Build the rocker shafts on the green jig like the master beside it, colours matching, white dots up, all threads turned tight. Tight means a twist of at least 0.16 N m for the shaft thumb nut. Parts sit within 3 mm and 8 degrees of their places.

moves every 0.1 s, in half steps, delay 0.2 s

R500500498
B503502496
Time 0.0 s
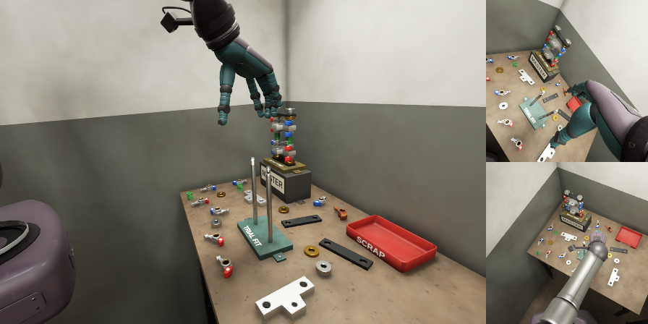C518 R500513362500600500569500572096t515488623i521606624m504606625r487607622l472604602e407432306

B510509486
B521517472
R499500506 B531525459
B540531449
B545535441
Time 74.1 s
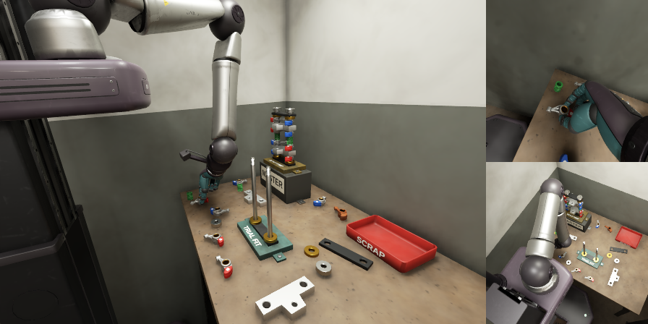C518 R459588425472596492474500597007t515531624i516563625m506544571r490540562l479539556e492455421

R554418471500564500500e530428446
R561416466500572500500m500500497r500501497l500500498e529426440
R564418463500576500500e525428439
R566418461500578500500m500500497l500501498
R569416457500578500500
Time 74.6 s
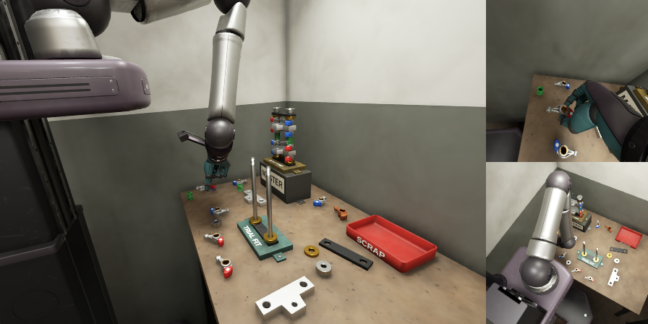C518 R470572420471596505516500599007t515532624i516563625m507544566r490541558l479539553e498439410

R570414452500578500500m500501498r499501499l500501499
R571412446500578500500
R572410438500576500500
R573408432500574500500t503515495m500500499r500502499l500501500
R574406426500574500500
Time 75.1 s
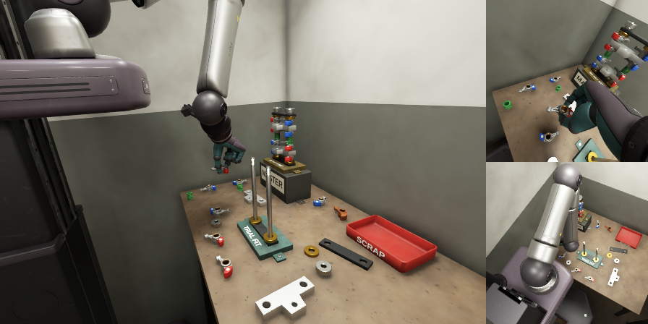C518 R483556413477596517561500580007t515532624i516563625m507545563r490541556l478541551e499427400

R573406420500572500500e451396434
R570412413500572500500
R568420405500572498500
R561434397500574498500
R555448388500574500500
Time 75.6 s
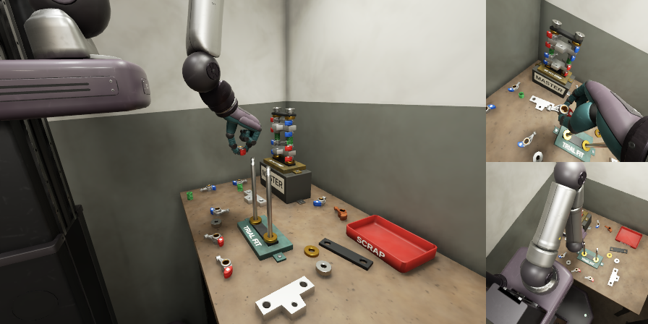C518 R498538398488596527592500540007t516532624i516563625m507545563r490543556l478542551e493406386

R546466378500574500500
R537484371500574500500
R527500373500570500500
R521512382500562500500e527520474
R513518403500550500500
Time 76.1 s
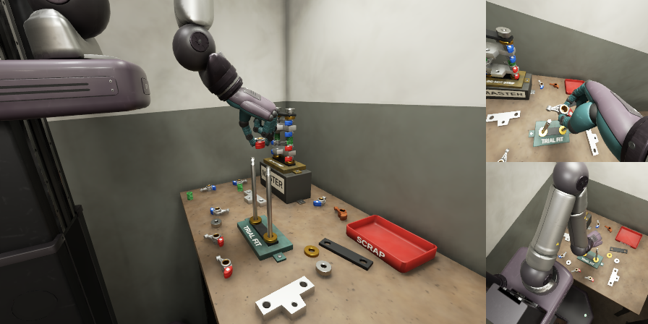C518 R509530376503596529599500490007t516532624i516563625m507545563r490543556l478542551e486396375

R511520427500536500500
R504518454500524500500
R502510476
hold
R499500496
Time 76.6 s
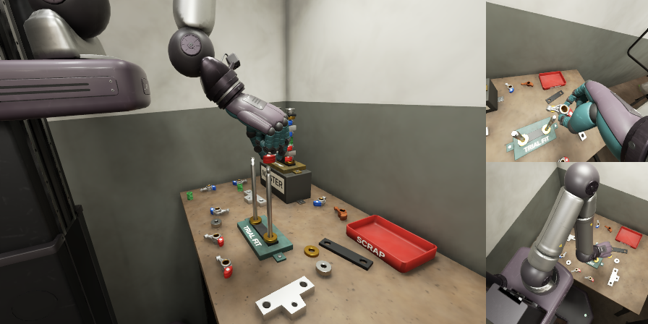C518 R513534359511595528592501461007t516532624i516563625m507545563r490543556l478542551e492400370

hold
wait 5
R492502513
R487506526500498498500
R485514528
R488520522
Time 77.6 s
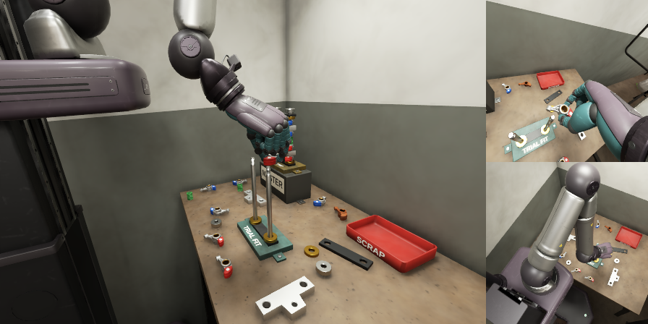C518 R513534359511596527592500460007t516532624i516563625m507545563r490543556l478542551e493401370

R492526513
R495530505
R496534501
R498540500
R498558500
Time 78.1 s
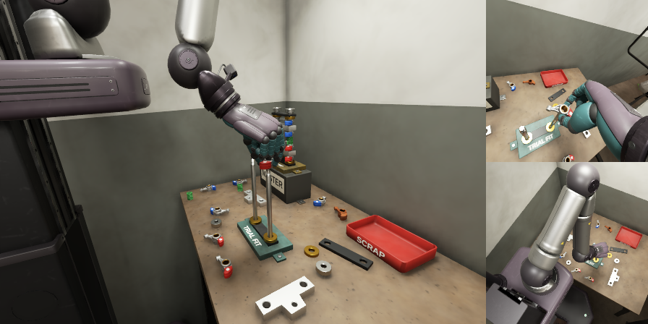C518 R511539363512595527592500461007t517532624i516563625m507545563r490543556l478542551e497407374

R498578498
R498598498
R498610498e557636508
R498616500
R496618499
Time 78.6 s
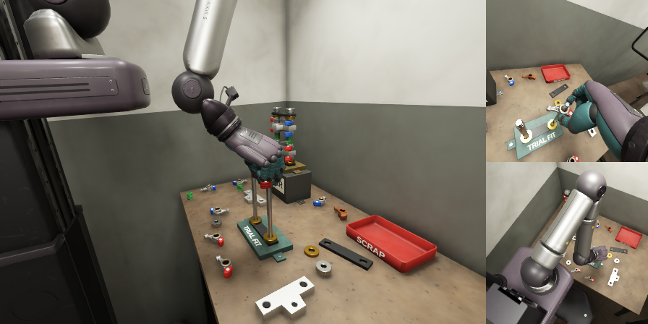C518 R511551363512595527592500461007t517532624i516563625m507545563r490543556l478542551e507423375

R498614500
R498606500
R498586500
R498564500
R498536500
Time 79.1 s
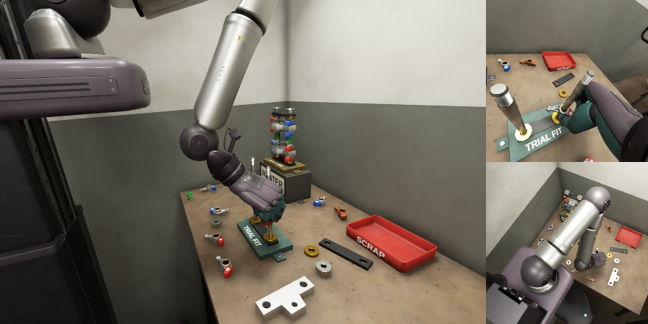C518 R511574363512595528592500461007t517532624i516563625m507545563r490543556l478542551e515449376

hold
R498506500
hold
hold
hold
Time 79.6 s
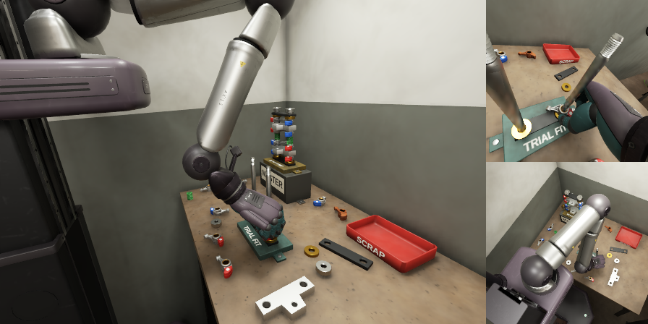C518 R511583363512595527592500461007t517532624i516563625m507545563r490543556l478542551e515458375

Rt500507498i501492498
Rt500501500i500499500
Rt500498500i500502500
Rt500496500i500504500
Rt500491500i500509500m500499503r500499502l500499501
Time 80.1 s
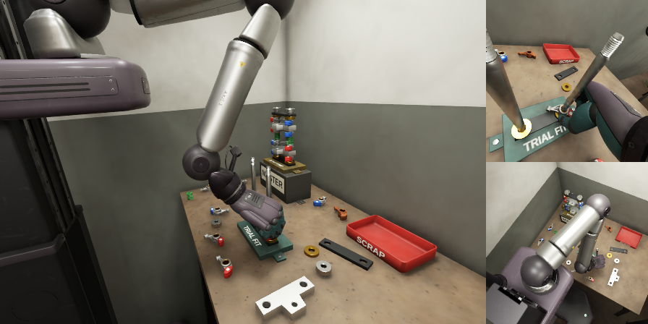C518 R511583363512595527592500461009t516530624i516564625m507545563r490543556l478542551e515458375

Rt499491500i499509500m500499507r500497503l500500503
R498498498i499506500m500499508r500499505l500499503
Rm500500506r500499503l501498505
Rm500500505r500501505l501499503
Rr500499505l500500503
